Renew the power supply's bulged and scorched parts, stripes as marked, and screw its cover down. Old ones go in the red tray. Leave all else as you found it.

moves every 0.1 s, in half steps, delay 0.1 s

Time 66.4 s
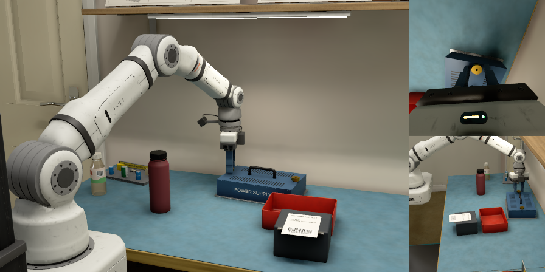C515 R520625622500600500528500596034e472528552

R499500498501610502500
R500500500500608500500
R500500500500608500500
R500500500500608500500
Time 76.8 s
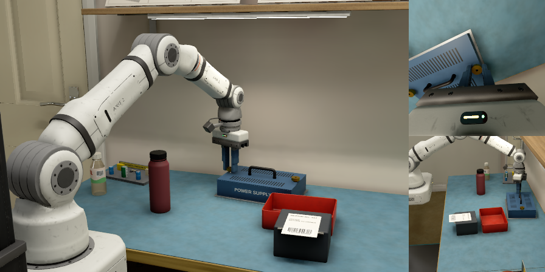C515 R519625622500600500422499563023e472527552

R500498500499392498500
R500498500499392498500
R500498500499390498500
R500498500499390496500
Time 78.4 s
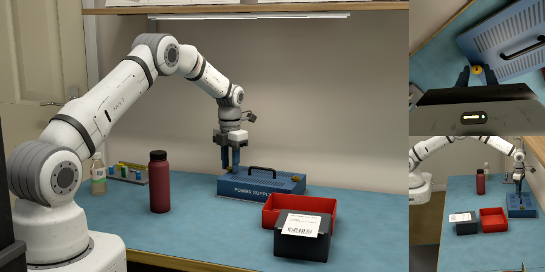C515 R519625622500600500566500425034e472527552

R500500500500546500500
R500500500500586500500
R500500500500606500500
R500498500501610502500
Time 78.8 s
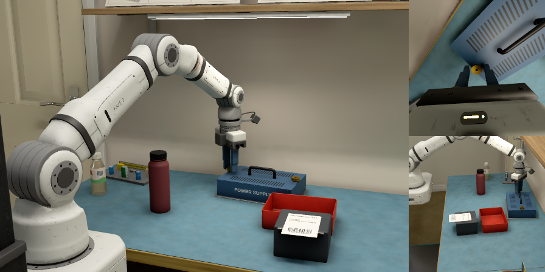C515 R520625622500600500537500407034e472527552

R500498500501608502500
R500500500500608500500
R500500500500608500500
R500500500501610502500
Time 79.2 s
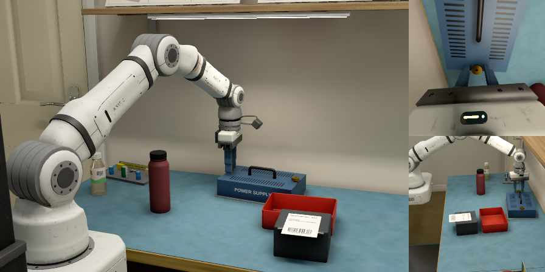C515 R520625622500600500457500410034e472528552

R499498498501610502500
R499500498500608500500
R500498500500608500500
R500500500500608500500
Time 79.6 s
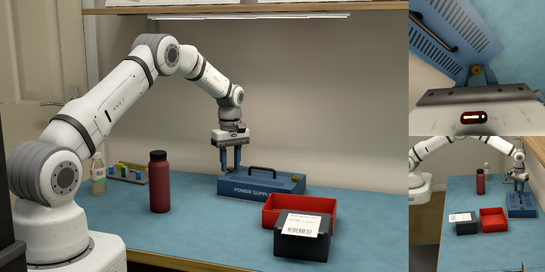C515 R519625622500600500405500470034e472527552

R500500500501608502500
R500500500502610501500
R500498500502610499500
R500498500500608500500
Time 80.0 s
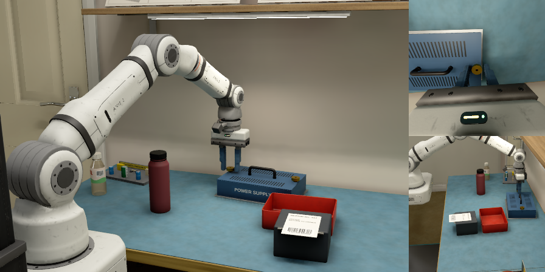C515 R520625622500600500413500549034e472528552

R500500500501608502500
R499500498501610502500
R499500498501610502500
R500498500501608502500
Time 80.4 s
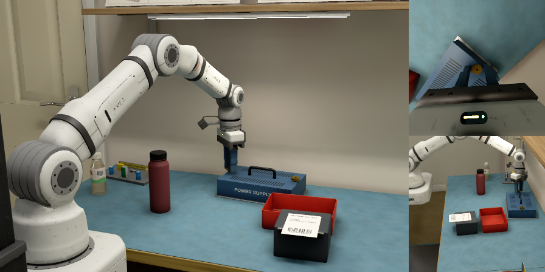C515 R520625622500600500477500597034e472527552

R500500500500608500500
R500500500500608500500
R500498500502608499500
R500498500502610499500
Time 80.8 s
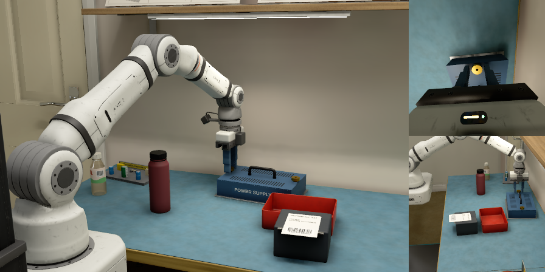C515 R519625622500600500556500583034e472528552

R500500500501610502500
R500500500501608502500
R500500500500608500500
R499498498500602500500
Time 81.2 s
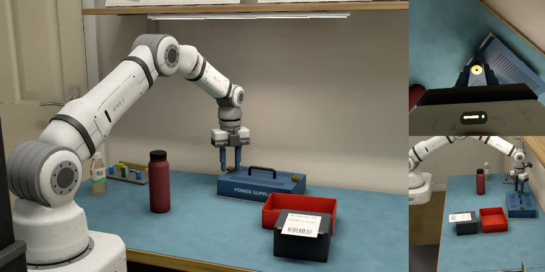C515 R520625622500600500599500516034e472528552

R500500500502564499500
R500500500
R500498500500502500500
R499500498500500500466
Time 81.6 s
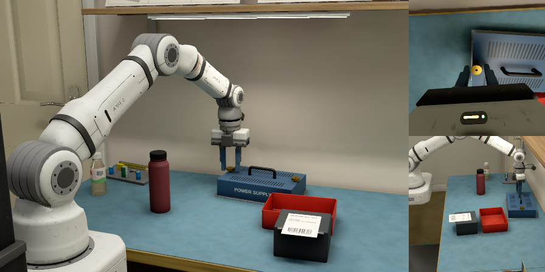C515 R520625622500600500594500467034e472527552

hold
R500498500
hold
hold
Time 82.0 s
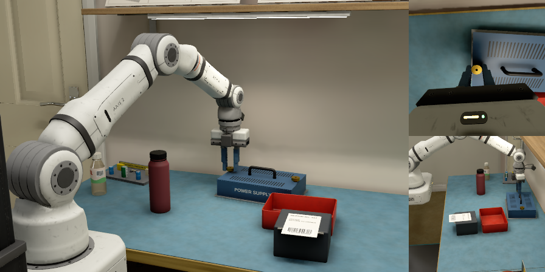C515 R519625622500600500594500467023e472527552

hold
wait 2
R500498500500458500500
R500498500498416501500
R500496500498400499500
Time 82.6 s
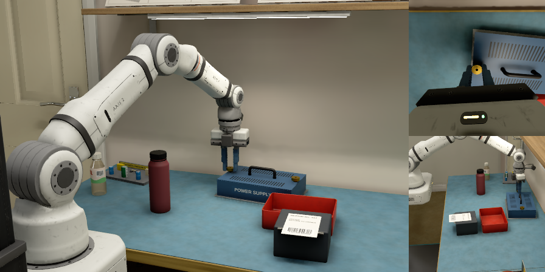C515 R519625622500600500598500479022e472527552

R500496500499400498500
R500496500500400500500
R500496500499400498500
R500494500499400498500
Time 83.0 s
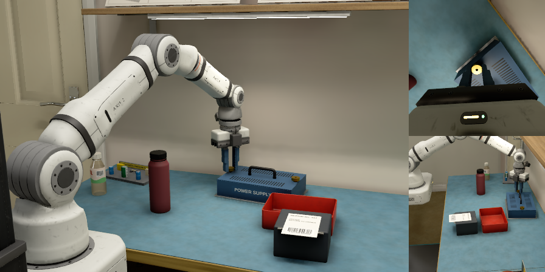C515 R520625622500600500586500552022e472528552

R500494500499408498500
R500494500500442500500
hold
hold
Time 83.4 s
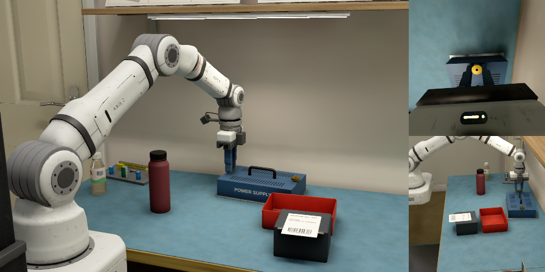C515 R520625622500600500539500592022e472528552

hold
R500494500499460498500
R500494500499422498500
R499494498499410498500
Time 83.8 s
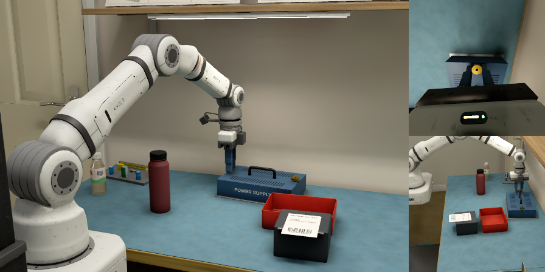C515 R520625622500600500527500596022e472528552

R499494498499408498500
R499494498499408498500
R499494498500408500500
R499494498499408498500
